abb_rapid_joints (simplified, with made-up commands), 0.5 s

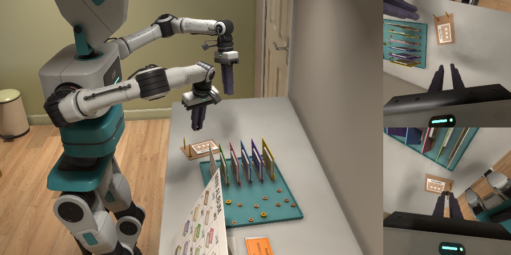R joints 109 8 -111 84 -54 65 -60, 425 61 978, -16 24 -96, -83 -56 0, 13. L joints 105 48 -98 82 -72 85 -117, 542 253 1036, 6 -22 -97, -49 84 -22, 22. Torso joints 381. Base. Camera 592 -1345 1761, -12 87 -49, 99 10 -6
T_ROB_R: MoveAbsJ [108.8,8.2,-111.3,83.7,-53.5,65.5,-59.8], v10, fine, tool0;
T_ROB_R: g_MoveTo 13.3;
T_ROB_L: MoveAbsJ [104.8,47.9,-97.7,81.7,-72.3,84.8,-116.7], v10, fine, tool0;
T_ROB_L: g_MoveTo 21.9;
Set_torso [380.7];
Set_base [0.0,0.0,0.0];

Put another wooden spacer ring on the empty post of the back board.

T_ROB_R: MoveAbsJ [105.6,-2.7,-113.9,85.9,-57.2,55.7,-49.6], v300, fine, tool0;
T_ROB_R: g_MoveTo 0.0;
T_ROB_L: MoveAbsJ [104.8,47.8,-97.6,81.6,-72.3,84.9,-116.7], v10, fine, tool0;
